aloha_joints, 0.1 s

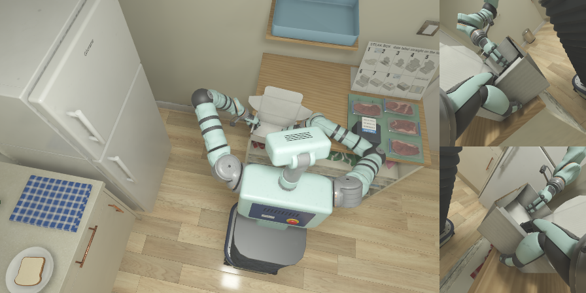R joints 57 47 -59 107 98 -68 -2, 423 -61 905, 0 -3 -100, 12 99 -3, 45, tips 13 18 104, 18 75 105, 3 76 105. L joints 104 54 -134 98 7 31 53, 447 143 900, 0 -12 -99, -2 99 -12, 4, tips 13 -30 104, 18 -45 105, 4 -47 105. Torso joints 279. Base. Camera -345 170 2250, 43 9 -90, 18 -98 -1
[1.822, 0.947, -2.338, 1.719, 0.129, 0.540, 0.925, 0.04, 0.013, -0.030, 0.104, 0.018, -0.045, 0.105, 0.004, -0.047, 0.105, 0.987, 0.825, -1.027, 1.864, 1.707, -1.185, -0.040, 0.56, 0.013, 0.018, 0.104, 0.018, 0.075, 0.105, 0.003, 0.076, 0.105, 0.279, 0.000, 0.000, 0.000]

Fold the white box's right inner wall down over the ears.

[1.807, 0.942, -2.334, 1.708, 0.130, 0.537, 0.921, 0.00, 0.021, -0.054, 0.093, 0.016, -0.028, 0.097, 0.004, -0.034, 0.099, 0.990, 0.823, -1.028, 1.859, 1.710, -1.186, -0.041, 0.53, 0.013, 0.019, 0.104, 0.018, 0.074, 0.105, 0.003, 0.075, 0.105, 0.279, 0.000, 0.000, 0.000]
